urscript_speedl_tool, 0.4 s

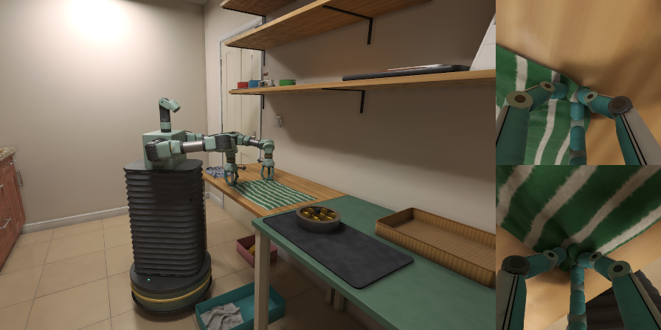R -108 530 1635, 0 100 0, -69 0 -72, 13, tips 0 -26 147, 8 4 147, -9 4 147. L 150 529 1772, 1 100 0, 23 -1 97, 13, tips 0 8 147, 21 -12 146, -9 -7 147. Base. Camera 546, 0 24 97, 100 -1 0

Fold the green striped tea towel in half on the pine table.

speedl(in_tool([0.000, 0.000, -0.002, 0.00, 0.00, 0.00]), a=5) # right
rq_move(231) # right
set_thumb([0.000, 0.060, -0.028]) # right
set_index([-0.065, -0.038, -0.055]) # right
set_middle([0.059, -0.034, -0.054]) # right
speedl(in_tool([-0.001, 0.000, -0.001, 0.00, 0.00, 0.00]), a=5) # left
rq_move(228) # left
set_thumb([0.000, -0.036, -0.028]) # left
set_index([-0.043, 0.024, -0.030]) # left
set_middle([0.044, 0.026, -0.043]) # left
set_base([0.000, 0.000, 0.000])
